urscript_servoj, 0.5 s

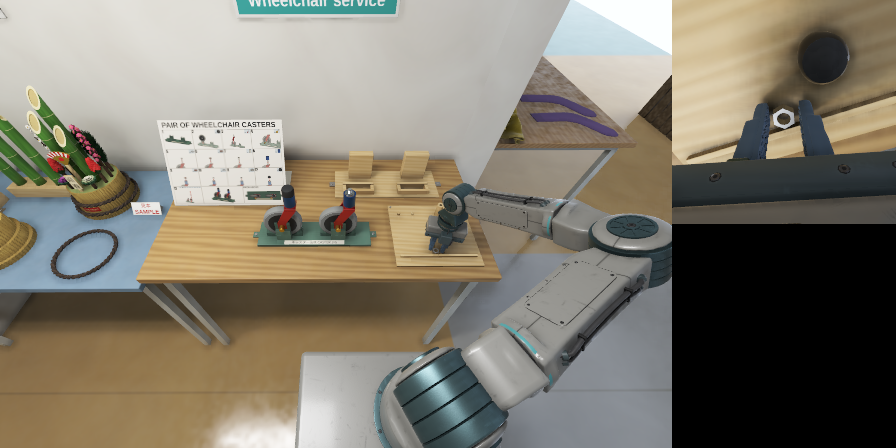R joints 63 77 62 102 -82 61 -131, 534 -178 19, -1 0 -100, -26 -97 0, 26. Torso joints 601. Base. Head 0 51. Camera 0 150 799, 63 0 -78, 0 -100 0
servoj([1.1006, 1.3458, 1.0827, 1.7874, -1.4270, 1.0562, -2.2865])
rq_move(194)
set_torso([0.601])
set_base([0.000, 0.000, 0.0000])
set_head([0.0002, 0.8902])

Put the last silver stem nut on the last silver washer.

servoj([1.1011, 1.3500, 1.0734, 1.7917, -1.4419, 1.0398, -2.2781])
rq_move(255)
